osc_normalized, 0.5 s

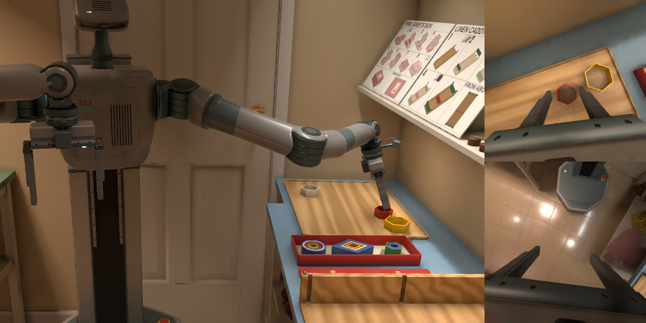R 510 -114 274, 0 0 -100, 0 100 0, 128. L 252 918 63, 16 30 -94, 88 -47 0, 69. Base. Camera 1619 -95 694, -90 32 -30, 32 95 4

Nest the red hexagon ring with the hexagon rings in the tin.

[0.000, 0.000, 0.000, 0.000, 0.000, 0.000, -1.00, -0.007, 0.001, -0.191, 0.000, 0.000, 0.000, -0.08, 0.000, 0.000, 0.000]
